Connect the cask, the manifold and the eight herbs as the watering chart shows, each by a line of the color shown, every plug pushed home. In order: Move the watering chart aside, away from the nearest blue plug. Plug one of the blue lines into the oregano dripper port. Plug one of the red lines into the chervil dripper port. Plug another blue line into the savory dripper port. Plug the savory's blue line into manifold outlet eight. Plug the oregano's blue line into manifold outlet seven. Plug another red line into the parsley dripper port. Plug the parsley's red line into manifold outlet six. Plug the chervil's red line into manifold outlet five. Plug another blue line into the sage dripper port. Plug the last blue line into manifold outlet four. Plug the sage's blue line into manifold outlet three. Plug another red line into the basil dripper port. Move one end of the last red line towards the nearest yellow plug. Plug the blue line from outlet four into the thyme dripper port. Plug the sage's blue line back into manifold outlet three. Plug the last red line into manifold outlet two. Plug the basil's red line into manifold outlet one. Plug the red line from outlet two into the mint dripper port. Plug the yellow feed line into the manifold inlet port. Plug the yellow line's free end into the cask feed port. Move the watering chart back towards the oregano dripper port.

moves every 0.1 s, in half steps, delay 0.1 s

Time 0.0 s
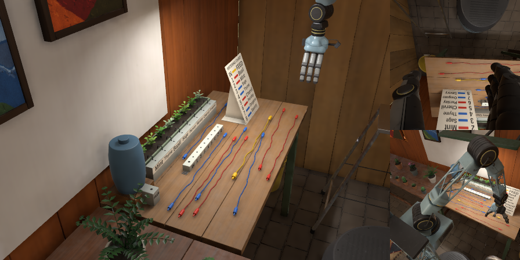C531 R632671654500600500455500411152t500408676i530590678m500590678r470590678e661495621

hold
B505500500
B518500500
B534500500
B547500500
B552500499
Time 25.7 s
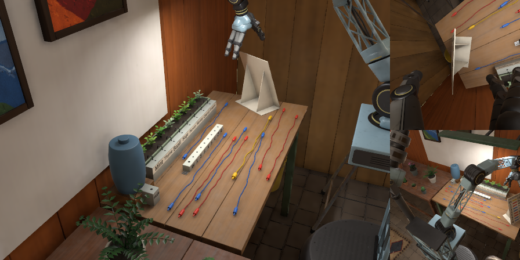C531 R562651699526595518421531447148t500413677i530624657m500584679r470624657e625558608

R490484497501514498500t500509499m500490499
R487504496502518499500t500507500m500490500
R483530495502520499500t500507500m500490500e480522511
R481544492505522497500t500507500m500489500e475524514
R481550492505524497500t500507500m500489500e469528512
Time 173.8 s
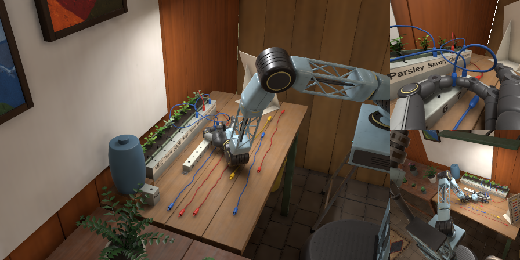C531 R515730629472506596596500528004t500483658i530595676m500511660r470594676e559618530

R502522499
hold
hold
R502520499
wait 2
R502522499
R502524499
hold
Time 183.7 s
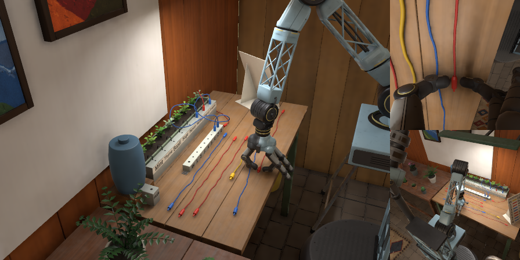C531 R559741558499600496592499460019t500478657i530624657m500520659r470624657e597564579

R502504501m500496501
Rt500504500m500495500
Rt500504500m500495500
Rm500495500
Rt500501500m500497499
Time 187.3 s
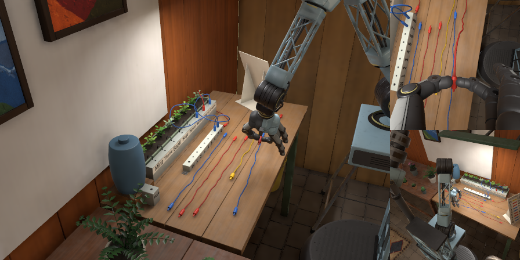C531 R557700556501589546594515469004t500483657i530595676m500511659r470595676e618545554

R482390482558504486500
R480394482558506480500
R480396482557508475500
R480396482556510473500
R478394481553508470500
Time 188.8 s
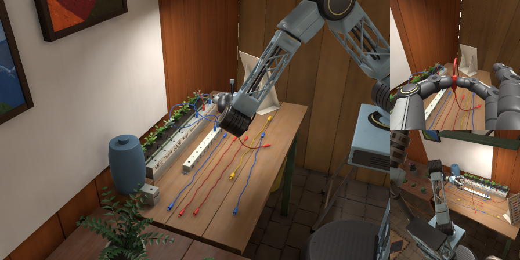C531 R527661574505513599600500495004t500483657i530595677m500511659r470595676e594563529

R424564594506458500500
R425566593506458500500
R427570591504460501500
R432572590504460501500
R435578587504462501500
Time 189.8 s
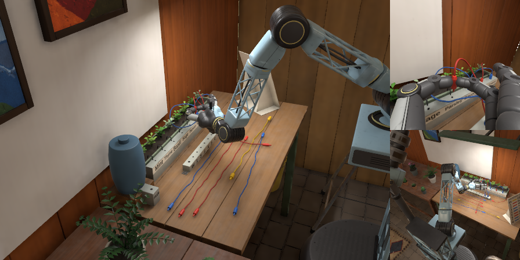C531 R490698618447503585585500553004t500483657i530595677m500511659r470595676e571589548

R476564533500490500500
R485548523
R495526511
hold
hold
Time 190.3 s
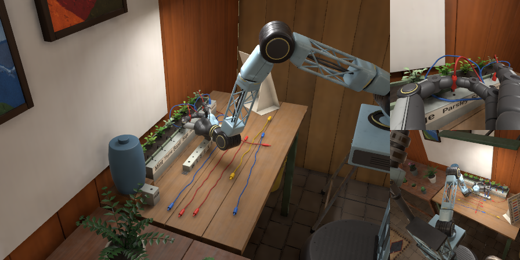C531 R485712626441502581581500559004t500483657i530595677m500511659r470595676e564602554

hold
hold
hold
hold
hold
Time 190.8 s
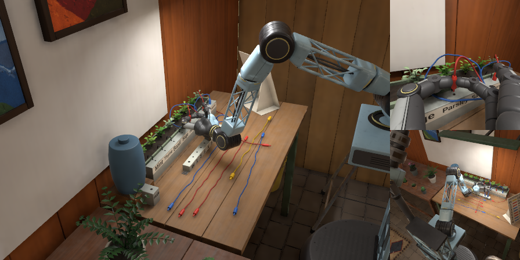C531 R485712626441503580580500559004t500483657i530595677m500511659r470595676e564602554

R501508504
R500514506
R500516508
R499512504
R499508504
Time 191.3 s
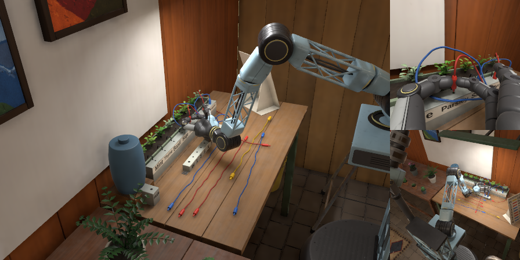C531 R485715627441503580580500559004t500483657i530595677m500511659r470595676e563604555

R497508503500498500500e495510494
R498508501
R500508500
R500508500
R500508500t500513493m500479487
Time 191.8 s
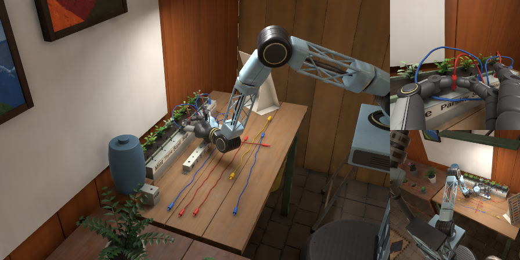C531 R484716628440503580580499560004t500484657i530595677m500511659r470595676e562606554

hold
hold
hold
R500506500
R500510500
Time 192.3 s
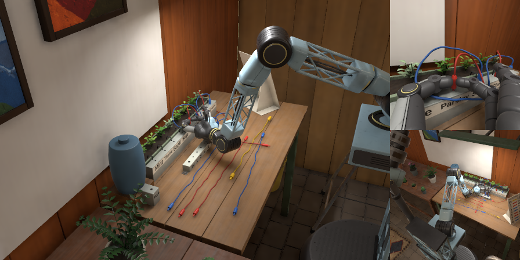C531 R484717628440503580580499560004t500484657i530595677m500511659r470595676e562607554

R500514500
R499516502
R499518502
R499522502
R500524500
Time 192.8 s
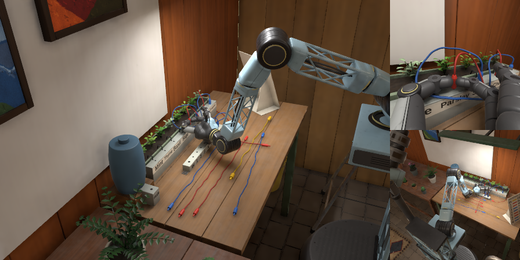C531 R484718628440502580580500560004t500484657i530595677m500511659r470595676e562608555

R499520502
hold
hold
R499516502
hold
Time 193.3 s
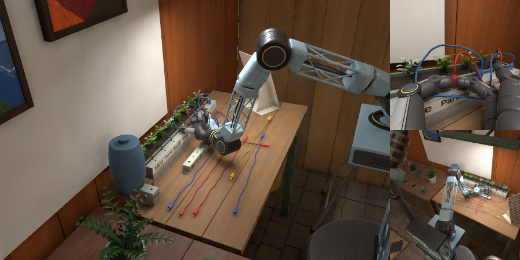C531 R484719628440502580580500560004t500484657i530595677m500511659r470595676e561609555

hold
hold
R499508502t500514493m500478487
R499502502t500511494i500504498m500482489r500504498
R499500502t500503498i500516491m500494496r500516491
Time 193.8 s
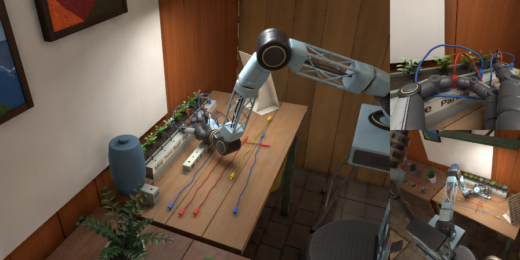C531 R484719628440503580580500560004t500484657i530595677m500511659r470595676e561609555

R502498501t500495501i500523486m500506500r500522487
R512486487498500499500t500493501i500521486m500509500r500521486
R526472468493500496500t500493501i500515489m500510501r500518486e521450479
R544458450484500489500i500509492m500506501r500515486e539414447
R556456444477498481500t500498500r500513487e556394416
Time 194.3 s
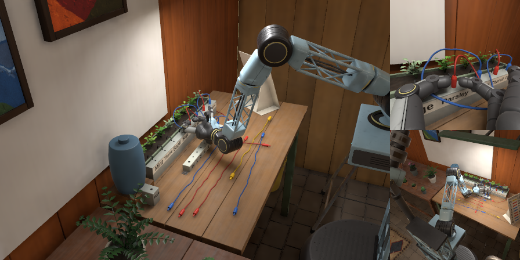C531 R487716625440505580580500560017t500479658i530620661m500519660r470618663e564603553

R570464448470498474500m500499500r500512488e569388416
R581480457467498471500m500499500r500510491e577392437
R588492472463498468500i500501500r500507494e580394484
R594500480461496463500
R593504488459494463500r500496504
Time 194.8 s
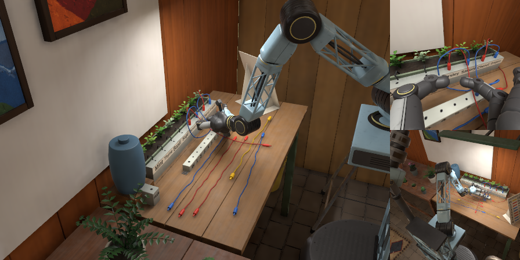C531 R504711612441537572577500564020t500477658i530625656m500520660r470632650e580577538

R593510494457490460500t500501500r500493507
R592510498458484458500
R590506506458480458500
R590504514460478457500
R587502515462474458500
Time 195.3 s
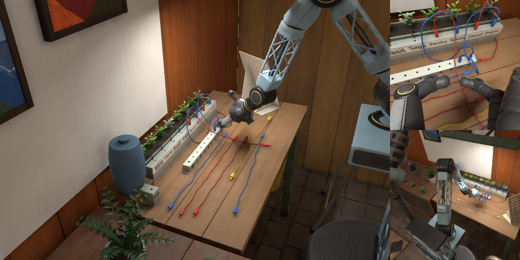C531 R529713610453576546570500572019t500477658i530625657m500520660r470623659e602555554

R588504511467472457500
R589508509469468457500
R587516496473464457500
R587524488477464458500
R581532478481464459500
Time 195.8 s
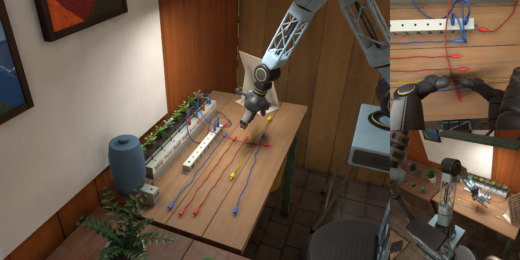C531 R553716610478597513549499587019t500477658i530625657m500520660r470622659e614548567

R574542476485468464500
R554552480491474472500
R529556488494484484500
R510546495
R502524501
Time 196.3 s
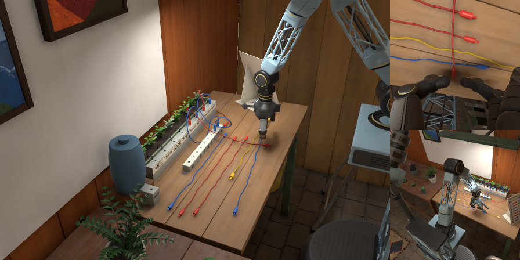C531 R569727604503600500526499597019t500477658i530625657m500520660r470622659e607554570

hold
hold
hold
hold
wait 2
R507526498501498498500
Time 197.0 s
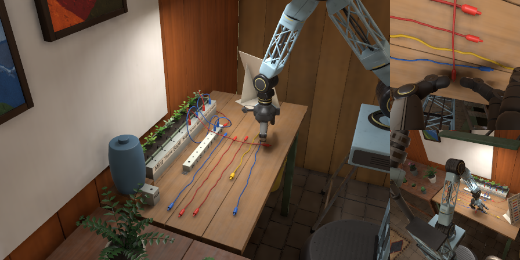C531 R570730604503600499526500597019t500477658i530625657m500520660r470622659e605556572

R511548497502496499500
R509554498
R502538499
R502526501
R500520500
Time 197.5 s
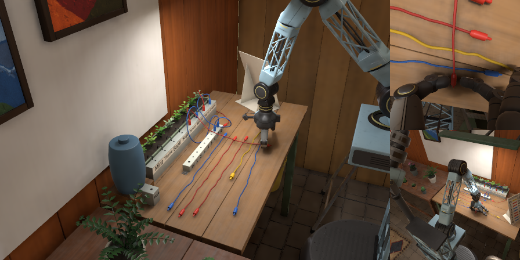C531 R571739604504600500524499597019t500477658i530625657m500520660r470622659e598562575

R500512500
hold
R500504500
Rt500499501i500499501m500501500
Rt500500501m500499500r500502498
Rt500504501m500495501
hold
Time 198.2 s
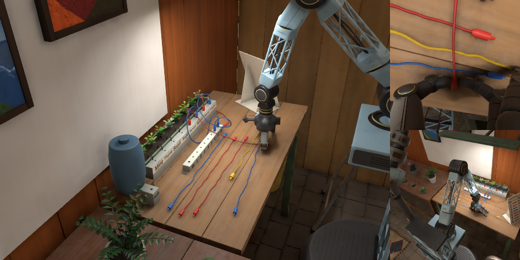C531 R571741604504600501524498597019t500478657i530626656m500520660r470622659e597563576

Rm500495500
Rt500503500m500495500
Rt500503500m500495500
Rt500501499m500496498
Rt500507496i500496504m500488493r500500499
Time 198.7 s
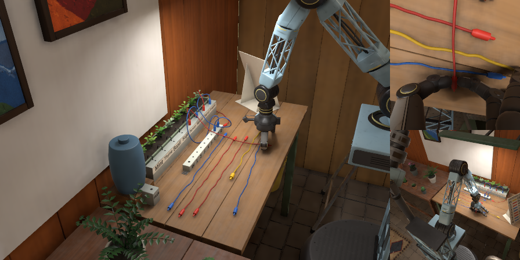C531 R571741604504600501524498597009t500482658i530626656m500514660r470621660e597563576

Rt500512494i500492507m500480488r500497503
Rt500513493i500491508m500479487r500494505
Rt500513493m500479487r500493505
Ri500490508r500493505
Ri500490508r500493505
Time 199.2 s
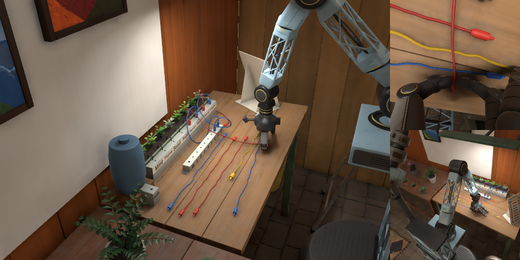C531 R571741604504600502524497597005t500483657i530624658m500512659r470616665e597563575

Rt500513493r500492505
Ri500492506m500479487r500492505
hold
Ri500492506r500492505
R499498496
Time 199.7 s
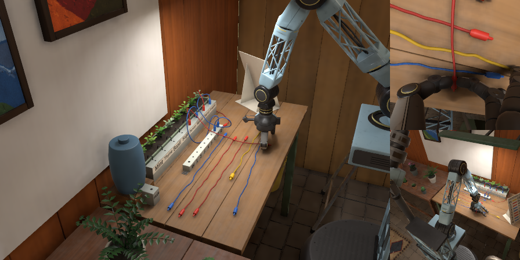C531 R571741605504600503524496597005t500484657i530621660m500512659r470612667e596563574

R499490496
R499480496i500492506m500478487r500492505
R501472498i500492506r500492505
R500462500t500513493i500492505r500494503
R502460501i500492505
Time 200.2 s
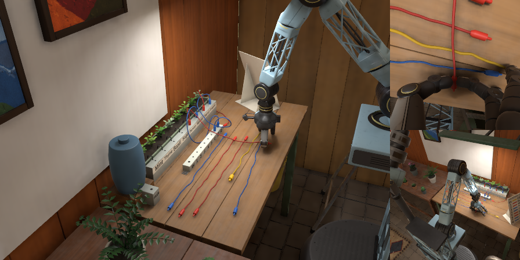C531 R571738604504600501524498597004t500484657i530613666m500512660r470603673e599561573

R500472500i500492505m500478486r500498501
R500490500i500492505r500497501
Ri500492505
Ri500493504r500497501
Rr500497501
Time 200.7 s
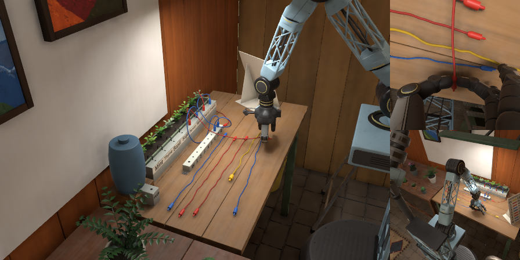C531 R571732604504600500524499597004t500484657i530601673m500512660r470597675e603557572

R500490500
R500466500499502502500
R493446490500504506500
R471448462502506515500
R446464436504508522500
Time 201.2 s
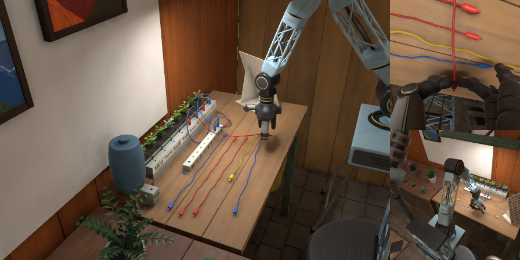C531 R571726603502600500525499597004t500484657i530597676m500512660r470594676e608553569

R424478419505512526500
R410484417507514533500
R404482422510518538500
R404476428513522541500
R407472433515524542500
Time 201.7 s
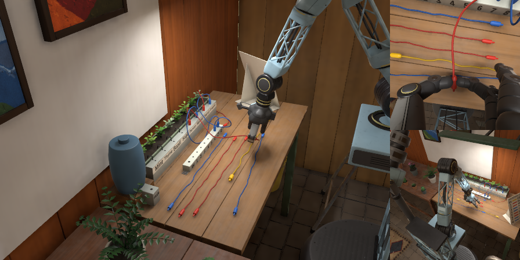C531 R551719585477597508536501593004t500484657i530597676m500512660r470594676e613548559

R412472439517526542500e489506447
R416472444521528542500e480512455
R422474460526532541500e467522455
R429480500528534540500e452534459
R433484537530534538500
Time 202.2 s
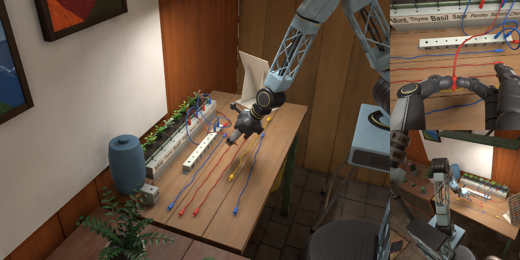C531 R528712571450581531557503582004t500484657i530597676m500512660r470594676e609550545

R431482557533536537500
R433482557536536534500
R446494561537538530500
R465510571540538528500
R489528574539534524500e403606488
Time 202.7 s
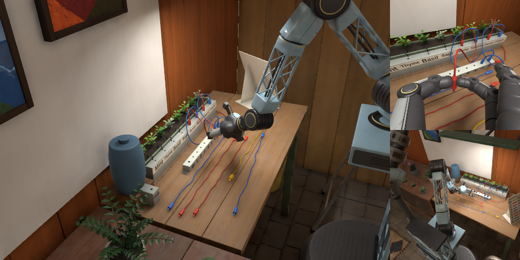C531 R511707584446552567579502562004t500484657i530597676m500512660r470594676e592564534

R506538573538532520500e406612516
R514544579537532517500e410616538
R513548583537530515500e415624533
R505548583532526512500
R497544580527520508500
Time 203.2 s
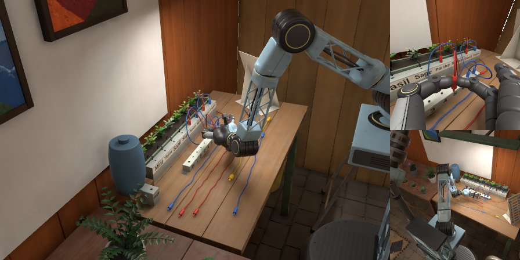C531 R512715603463519591593500537004t500484657i530597676m500512660r470594676e570591537

R490534568517512505500
R490526555
R494514536
R497506516
hold
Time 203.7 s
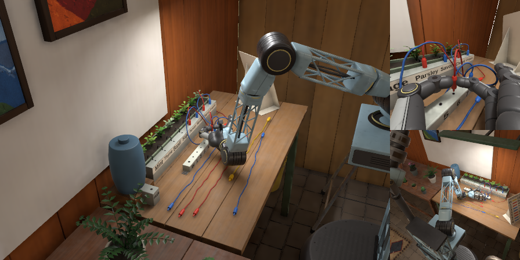C531 R511723619472505596596499528004t500484657i530597676m500512660r470594676e561608542

hold
hold
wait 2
R501506502
R501512502
R499514502
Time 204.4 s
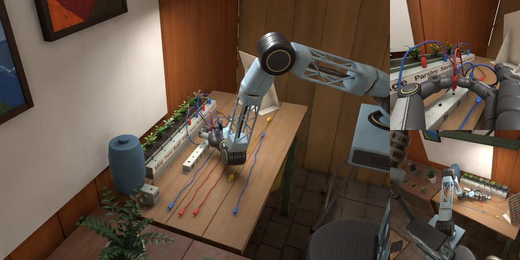C531 R510723620472505596596499528004t500484657i530597676m500512660r470594676e561609542

R499510502
R499508504
R499508504
R499508502
R500508500
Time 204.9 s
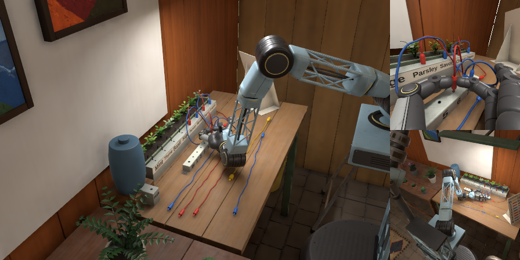C531 R510726620472505596596499528004t500484657i530597676m500512660r470594676e560611543

R500506500
R502506501
hold
hold
R500504500
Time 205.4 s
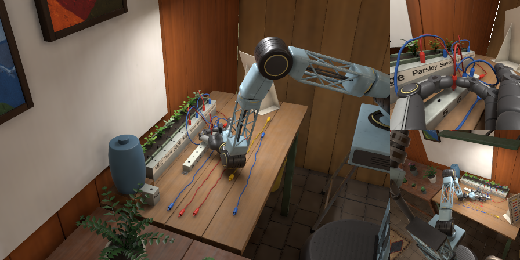C531 R510727620472505596596500528004t500484657i530597676m500511660r470594676e560612543

hold
hold
R500508500
R500512500
R500516500
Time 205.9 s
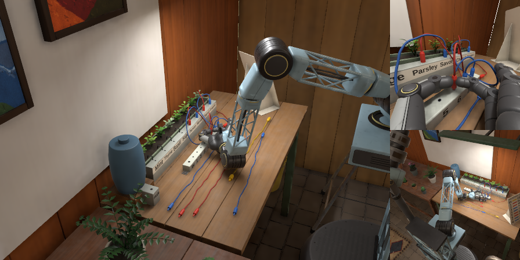C531 R510728620472505596596500528004t500484657i530597676m500511660r470594676e560613543

R500518500
R500520500
R500522500
hold
hold
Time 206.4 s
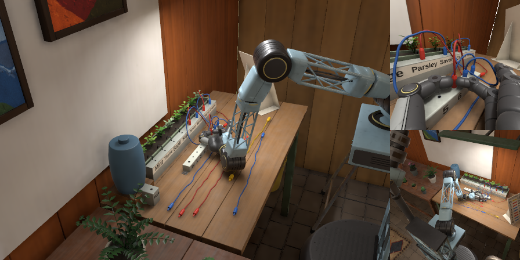C531 R510730620472505596596500528004t500484657i530597676m500511660r470594676e559615543

hold
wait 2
R500506500t500512494i500502499m500480488r500503499
R500500500t500505497i500513492m500491494r500514493
Rt500496501i500517490m500504499r500521488
R501498498t500493501i500522485m500509500r500516490
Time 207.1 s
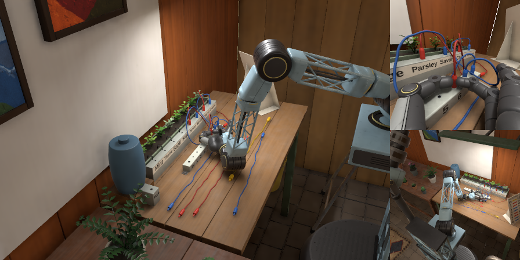C531 R510730620472506596596499528004t500484657i530604672m500512660r470603673e559614543

R505486483496502501500t500492501m500510500r500516489
R513470464489506501500i500511491r500512490
R523458449476510503500t500498500m500502500
R532454449465512506500r500503497
R544456465458514508500r500505496
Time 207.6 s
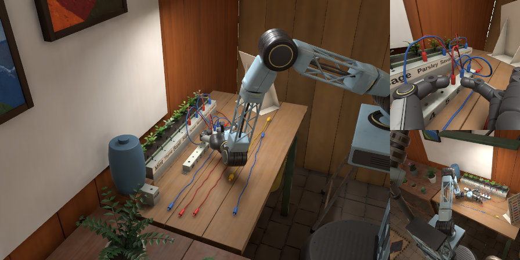C531 R513724612476516596597504524021t500477658i530625657m500521660r470620661e563605542

R556460485455514512500
R563468506452514513500
R567472520449512516500r500501499
R568476530449510518500
R568478537448510520500
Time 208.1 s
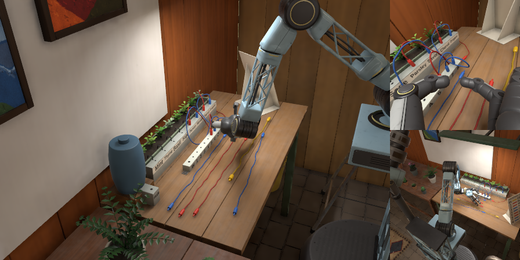C531 R528716611481550584597523508020t500477658i530625657m500521660r470625657e580576554

R569482541448508520500
R568482545450506521500
R566484546453506519500e602432551
R561486547458506517500e594446542
R559488549462504516500e586456546
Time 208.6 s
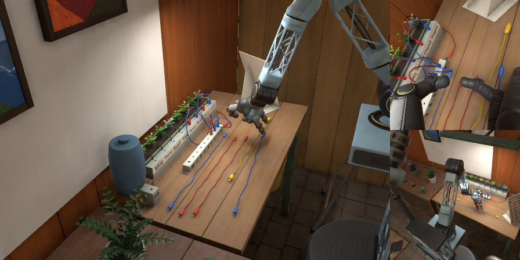C531 R545712620473576559591541488020t500477658i530625657m500521660r470625657e606555571

R559488555465506513500e578466546
R557488561466506511500e570472539
R556490571464508508500e563480541
R559492584463512504500
R548494585468512501500
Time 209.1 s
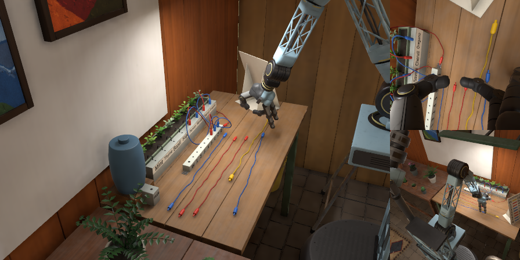C531 R559710635468587537585544470020t500477658i530625657m500521660r470625657e625546581

R527498572476510497500
R508504557481508494500
R486506542485508494500
R478510533488508492500
R471512529490508493500
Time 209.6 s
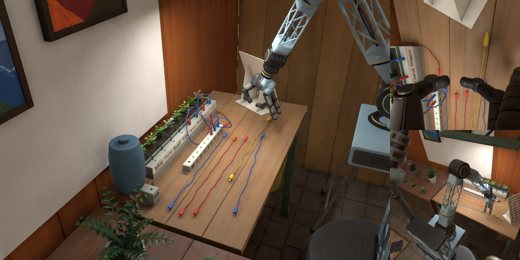C531 R562710650473594521582534454020t500477658i530625657m500521660r470625657e621549582

R465514525488510490500
R448518522485512487500
R427524514482514482500
R412532508481516480500
R407536504479516479500
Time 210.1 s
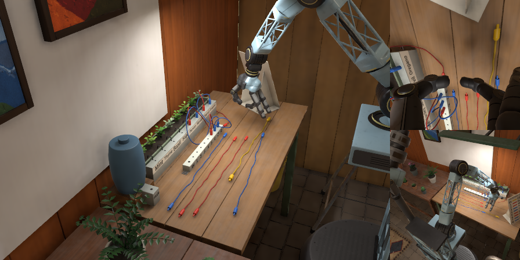C531 R549715655486598510580518442020t500477658i530625657m500521660r470625657e599562577

R410538501480514482500
R419544499485512487500
R440548497490508493500
R467550499
R487540500
